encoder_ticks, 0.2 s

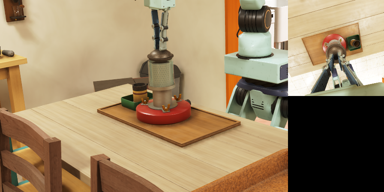R joints -19 21 -22 87 4 74 -2, 526 4 268, -1 -7 -100, -1 -100 7, 16. Torso joints 349. Base. Camera 1494 1187 547, -57 -77 -29, -79 61 -7
1831,2283,1802,3033,2091,2894,2031,16,349,0,0,2048

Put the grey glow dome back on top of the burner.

1830,2285,1803,3038,2091,2888,2032,0,349,0,0,2048
